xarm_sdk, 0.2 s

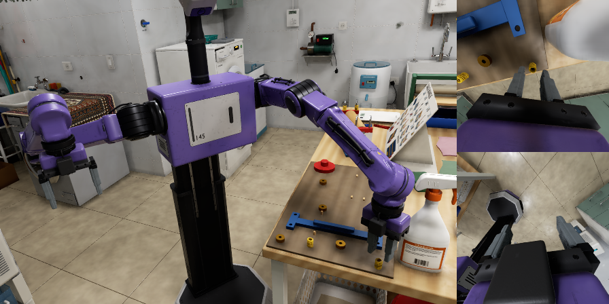R 259 -460 270, 0 0 -100, 0 -100 0, 94. L 663 171 64, 0 0 -100, 99 16 0, 33. Base. Camera 1044 -433 661, -81 42 -42, 49 87 -9
right.set_servo_cartesian([258.6, -460.1, 269.6, 180.0, 0.0, 0.0])
right.set_gripper_position(850)
left.set_servo_cartesian([662.8, 170.6, 64.0, 179.9, -0.2, 99.1])
left.set_gripper_position(300)
base.move(0.0, 0.0, 0.0)

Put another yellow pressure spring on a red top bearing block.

right.set_servo_cartesian([258.6, -460.0, 269.6, 180.0, 0.0, 0.0])
left.set_servo_cartesian([662.9, 170.5, 53.9, 180.0, 0.3, 99.1])
